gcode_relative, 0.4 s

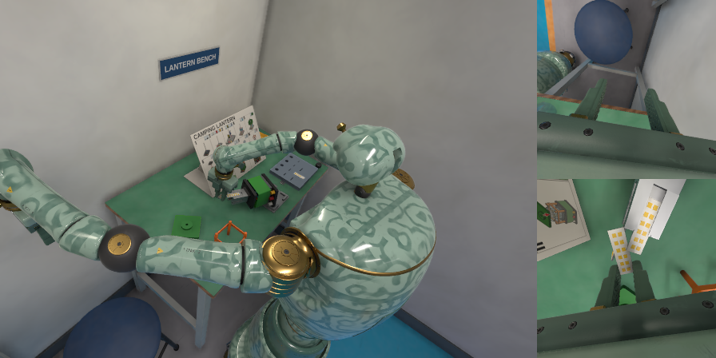R 524 69 88, 1 1 -100, -94 -33 -1, 19. L 521 613 255, 0 -1 -100, 97 25 0, 54. Base. Camera -72 533 923, 47 -57 -67, -63 -75 20

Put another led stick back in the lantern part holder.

T1 G91 G1 X24.5 Y-60.5 Z18.5 A0.4 B0.2 C30.9 S17.2
